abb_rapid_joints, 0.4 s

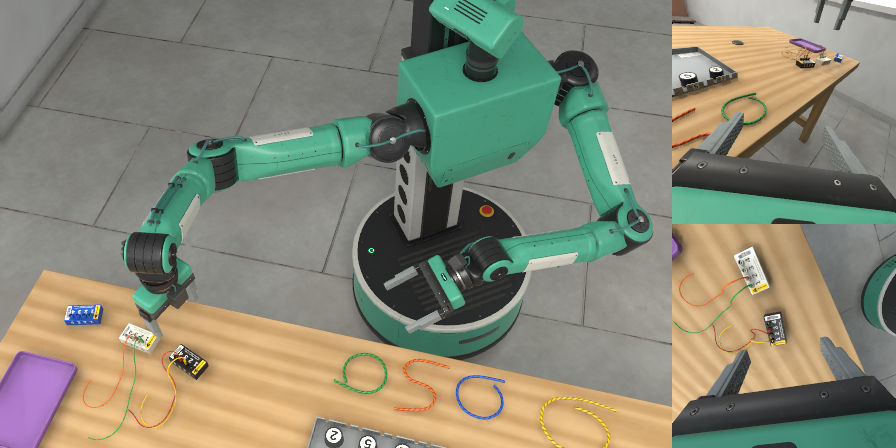R joints 38 99 -15 68 87 -115 -60, 346 -817 165, -1 0 -100, -55 83 0, 90. L joints 73 -7 -76 90 -111 33 3, 456 -377 82, -1 -95 -31, -100 0 1, 100. Torso joints 408. Camera 1147 -746 1402, -57 19 -80, 36 93 -3
T_ROB_R: MoveAbsJ [38.1,98.8,-14.7,68.3,87.3,-114.5,-59.8], vmax, fine, tool0;
T_ROB_R: g_MoveTo 90.3;
T_ROB_L: MoveAbsJ [72.6,-6.9,-75.7,89.7,-110.6,33.5,3.3], vmax, fine, tool0;
T_ROB_L: g_MoveTo 100.2;
Set_torso [408.0];

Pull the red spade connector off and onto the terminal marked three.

Stop;
